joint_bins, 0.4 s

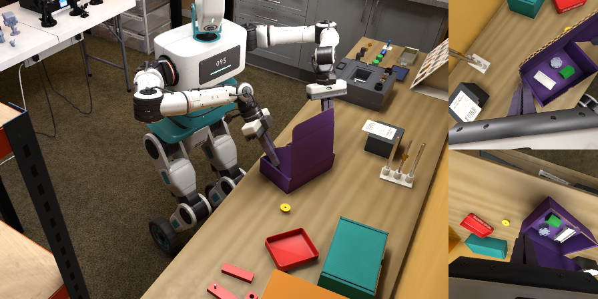R joints 110 37 -103 118 71 -69 63, 520 -92 121, 55 14 -82, -36 93 -8, 2. L joints 100 42 -86 100 -94 83 27, 547 156 144, 35 -12 -93, -52 -85 -8, 2. Torso joints 280. Base. Camera 1157 -957 1064, -54 53 -65, 68 73 2

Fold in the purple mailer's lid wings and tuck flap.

127 99 124 133 103 98 215 0 128 125 125 149 106 130 207 0 129 128 128 128
